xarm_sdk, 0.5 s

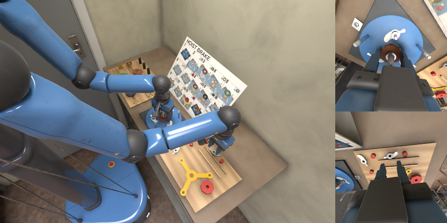R 545 -334 81, 0 0 -100, 9 -100 0, 32. L 456 -54 43, 1 0 -100, 50 -86 0, 59. Base. Camera 210 -524 790, 30 52 -80, 86 -51 -1
right.set_servo_cartesian([545.0, -333.9, 80.5, 179.8, 0.2, 5.4])
right.set_gripper_position(292)
left.set_servo_cartesian([455.5, -53.8, 42.8, 179.9, -0.5, 30.2])
left.set_gripper_position(529)
base.move(0.0, 0.0, 0.0)

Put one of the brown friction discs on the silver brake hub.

right.set_servo_cartesian([544.8, -333.9, 80.7, 179.8, 0.2, 5.4])
right.set_gripper_position(296)
left.set_servo_cartesian([455.7, -53.6, 40.8, 179.8, -0.6, 30.2])
left.set_gripper_position(665)
